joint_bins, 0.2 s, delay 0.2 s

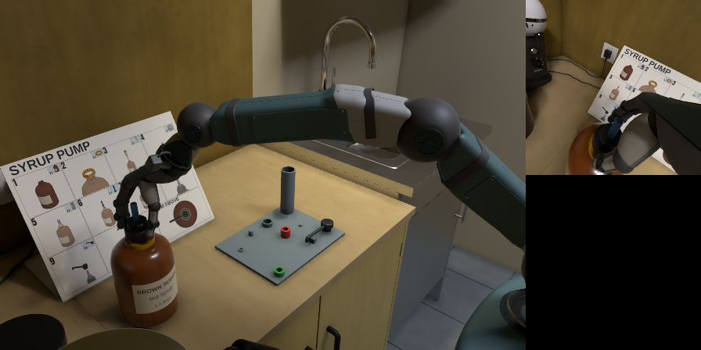R joints -32 41 58 44 33, 662 419 999, -11 32 -94, 99 11 -8, 55, tips 15 12 124, 24 81 126, 7 82 125. Torso joints 507. Camera -4 781 1500, 61 -64 -48, -72 -69 0

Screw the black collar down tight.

124 133 117 135 59 146 128 128 128 128 128 128 128 128 128 128
